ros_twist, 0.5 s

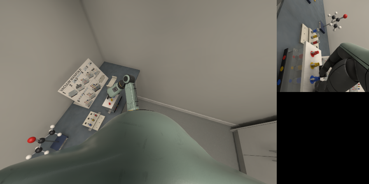R 493 275 1006, 27 37 -89, -69 72 9, 7, tips 20 37 148, 22 72 150, 8 54 76, -13 51 68. Base. Camera 98 6 1749, 52 5 -86, 9 -100 0

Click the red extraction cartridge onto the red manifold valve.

twist: {linear: {x: 0.001, y: 0.001, z: 0.032}, angular: {x: 0.00, y: 0.00, z: 0.00}}
gripper: {position: 0.020}
thumb: {thumb_x: -0.003, thumb_y: -0.007, thumb_z: 0.002}
index: {index_x: -0.002, index_y: 0.010, index_z: 0.001}
middle: {middle_x: -0.002, middle_y: -0.002, middle_z: 0.017}
ring: {ring_x: 0.000, ring_y: -0.004, ring_z: 0.017}
cmd_vel: {linear: {x: 0.000, y: 0.000}, angular: {z: 0.000}}
